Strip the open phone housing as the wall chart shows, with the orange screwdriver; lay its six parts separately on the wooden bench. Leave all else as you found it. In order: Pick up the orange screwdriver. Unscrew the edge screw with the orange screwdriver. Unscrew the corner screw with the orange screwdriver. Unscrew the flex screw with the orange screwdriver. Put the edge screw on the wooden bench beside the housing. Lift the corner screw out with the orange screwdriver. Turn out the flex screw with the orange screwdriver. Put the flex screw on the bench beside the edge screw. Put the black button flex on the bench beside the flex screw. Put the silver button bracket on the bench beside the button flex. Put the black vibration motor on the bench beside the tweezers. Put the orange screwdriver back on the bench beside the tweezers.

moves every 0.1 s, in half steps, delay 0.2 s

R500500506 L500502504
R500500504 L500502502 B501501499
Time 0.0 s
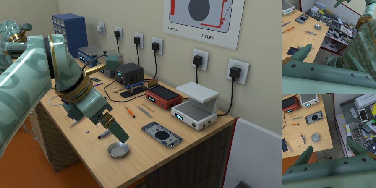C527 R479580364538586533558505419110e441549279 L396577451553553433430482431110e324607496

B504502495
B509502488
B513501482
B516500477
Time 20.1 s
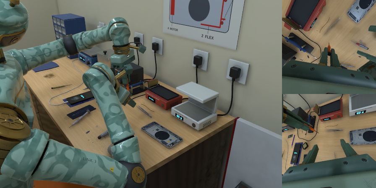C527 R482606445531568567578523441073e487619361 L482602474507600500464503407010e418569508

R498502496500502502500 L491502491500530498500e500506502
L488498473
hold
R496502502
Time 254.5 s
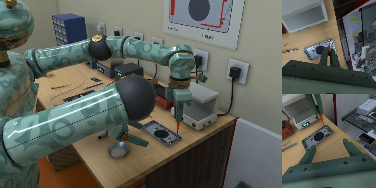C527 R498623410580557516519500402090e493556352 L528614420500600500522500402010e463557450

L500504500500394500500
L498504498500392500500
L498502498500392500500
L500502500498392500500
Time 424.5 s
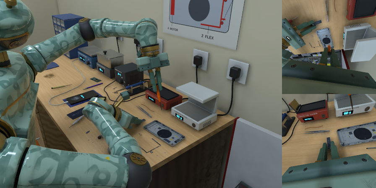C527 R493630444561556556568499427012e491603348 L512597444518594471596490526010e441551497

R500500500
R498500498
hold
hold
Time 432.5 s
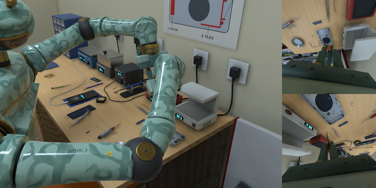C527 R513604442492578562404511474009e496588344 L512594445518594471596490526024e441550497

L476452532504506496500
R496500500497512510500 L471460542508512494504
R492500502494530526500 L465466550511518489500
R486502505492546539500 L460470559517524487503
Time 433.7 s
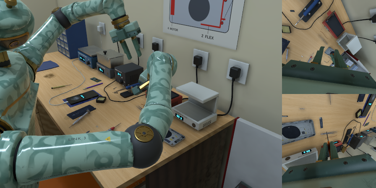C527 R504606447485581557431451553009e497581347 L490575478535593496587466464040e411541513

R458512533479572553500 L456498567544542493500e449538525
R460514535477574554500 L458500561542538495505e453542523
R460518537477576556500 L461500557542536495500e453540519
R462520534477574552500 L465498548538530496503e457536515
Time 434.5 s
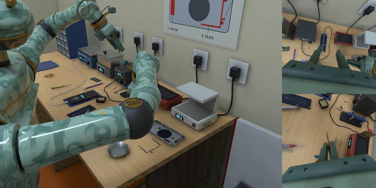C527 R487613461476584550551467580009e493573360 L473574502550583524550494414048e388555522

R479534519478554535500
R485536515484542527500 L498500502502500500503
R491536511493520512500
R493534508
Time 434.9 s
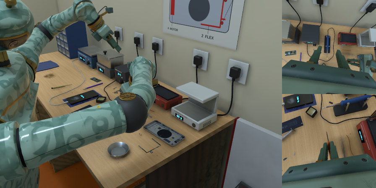C527 R483621465472584547584497555009e490574367 L470574505551582526546500411048e384558523

R494530506500500500500
R498522504
hold
hold
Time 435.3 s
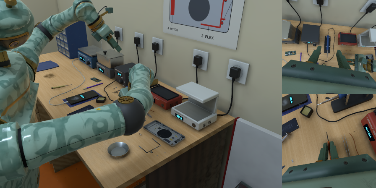C527 R482628467472584546586501551009e488577370 L470575506551582527546500411051e384558523

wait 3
R500502500
R500506500
R498510500
R498510500
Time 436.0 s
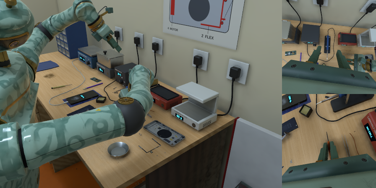C527 R482629467472584547586500551009e488578370 L470575506551582527546500411051e384558523

R500510498
R500510498
R500510500
R500510500
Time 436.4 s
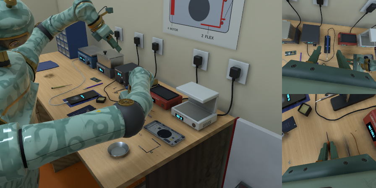C527 R481631467472584547586500551009e488579370 L470575506551582527546500411051e384558523

R500510500
R500500500
hold
hold
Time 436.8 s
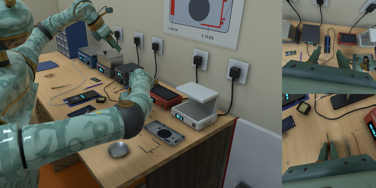C527 R482632467472584547586500551009e488580370 L470574505551582527546500411051e384558523

hold
hold
hold
hold
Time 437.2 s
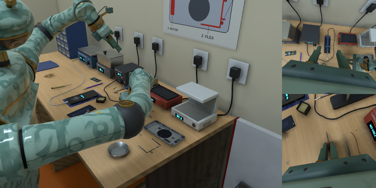C527 R482632467472584547586500551009e488580370 L470575506551582527546500411051e384558523

R498500500500500500515
hold
R500500500
hold
hold
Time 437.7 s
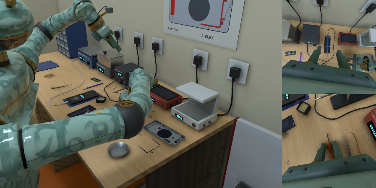C527 R481632467472584547586500551024e488580370 L470575506551582527546500411051e384558523

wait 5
R500486500
R502470498
R507454488
R514446475502502500506
R529448452
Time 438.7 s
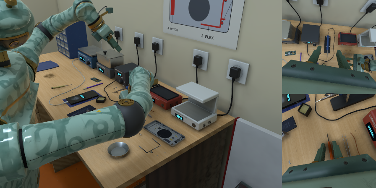C527 R482629467472584547586500551024e488579370 L470575506551582527546500411051e384558523

R542454431500500502504
R551458419500500502500
R551460417502502502505
R551462417
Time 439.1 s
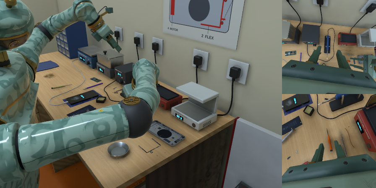C527 R487619458473584548587500550034e493573360 L470575506551582527546500411051e384558523

R551460415500500502504
R551460417500500502500
R553460417502500502505
R551460417
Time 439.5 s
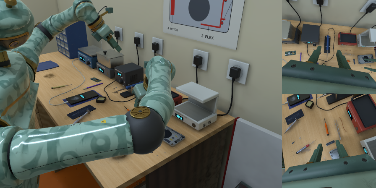C527 R498610441473583549587500549043e498570343 L470575506551582527546500411051e384558523

R547462421500502502500
R536470440
R525480458
R513492479
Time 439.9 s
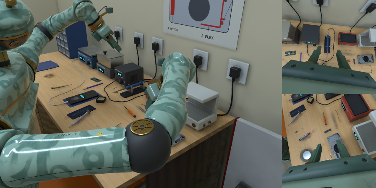C527 R509602424473582551588500548048e498567329 L470575505551582527546500411051e384558523

R504498494500500500500
R500500500
hold
hold
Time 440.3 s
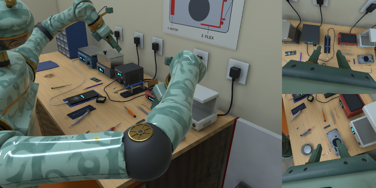C527 R512600418473582551588500548048e498566325 L470575506551582527546500411051e384558523

hold
hold
hold
hold
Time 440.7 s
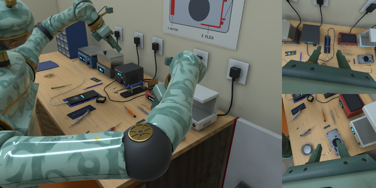C527 R512600418473582551588500547048e498566325 L470575506551582527546500411051e384558523

hold
hold
hold
hold
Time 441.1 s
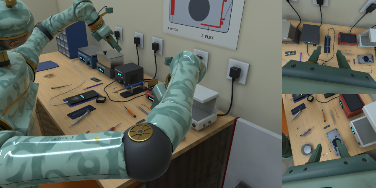C527 R512600418473582551588500547048e498566325 L470575506551582527546500411051e384558523

done
